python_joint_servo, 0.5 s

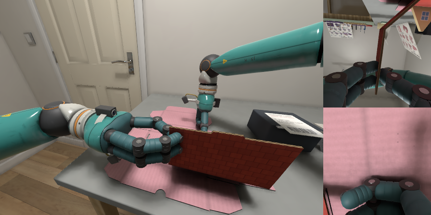R joints 84 30 -76 55 -91 81 -130, 553 -104 790, -13 3 -99, 98 -16 -14, 60, tips 0 -99 129, 12 -22 97, -12 -22 97. L joints 28 42 -33 108 -50 55 7, 332 6 929, -16 -99 -1, 99 -16 -2, 0, tips 0 9 145, 12 -5 146, -12 -6 145. Torso joints 467. Base. Head 6 25. Camera 198 10 1048, 90 9 -42, 10 -99 0
right.servo_j([1.471, 0.517, -1.330, 0.955, -1.583, 1.414, -2.261])
right.gripper.move(0.060)
right.move_thumb(0.000, -0.099, 0.129)
right.move_index(0.012, -0.022, 0.097)
right.move_middle(-0.012, -0.022, 0.097)
left.servo_j([0.496, 0.739, -0.583, 1.885, -0.878, 0.955, 0.125])
left.gripper.move(0.000)
left.move_thumb(0.000, 0.009, 0.145)
left.move_index(0.012, -0.005, 0.146)
left.move_middle(-0.012, -0.006, 0.145)
torso.move(0.467)
base.move(0.000, 0.000, 0.000)
head.move(0.104, 0.437)

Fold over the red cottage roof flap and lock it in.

right.servo_j([1.470, 0.529, -1.337, 0.986, -1.601, 1.396, -2.238])
right.gripper.move(0.043)
right.move_thumb(0.000, -0.084, 0.139)
right.move_index(0.012, -0.022, 0.098)
right.move_middle(-0.012, -0.022, 0.098)
left.servo_j([0.708, 0.889, -0.801, 1.891, -0.874, 0.646, 0.973])
left.move_thumb(0.000, -0.011, 0.134)
left.move_index(0.012, 0.011, 0.139)
left.move_middle(-0.012, 0.009, 0.138)
torso.move(0.466)
